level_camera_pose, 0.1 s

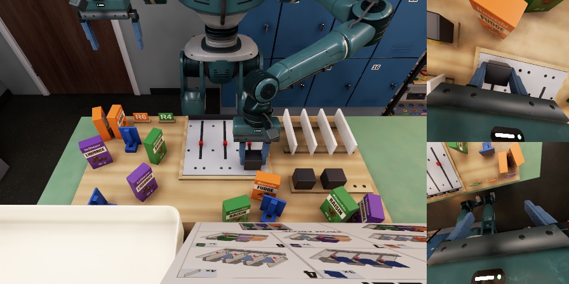R -259 331 627, 0 100 0, -100 0 0, 110. L 99 539 394, 0 97 -26, -100 0 1, 46. Base. Camera 1447, -1 76 65, 100 1 0
R435583407500600500400500500110 L525635348500597474400500501046 B500500500

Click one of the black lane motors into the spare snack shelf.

R435583406500600500400500500110 L525637349500597475400500501037
